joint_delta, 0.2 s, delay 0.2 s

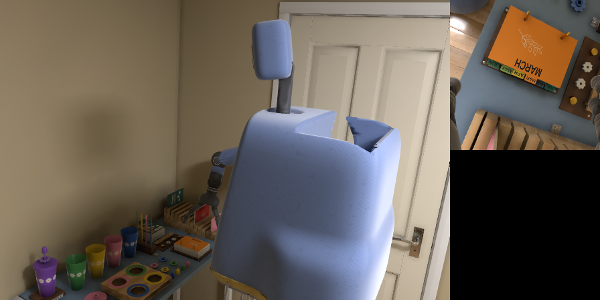R joints 59 70 -81 83 -63 13 79, 678 -593 113, 4 37 -93, 93 34 17, 152, tips 0 -95 175, 15 94 176, -15 98 174. Torso joints 921. Base. Camera -346 992 1034, 48 -84 -26, -86 -51 6

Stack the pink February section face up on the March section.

R502575490597590361292500i500500500m500496503
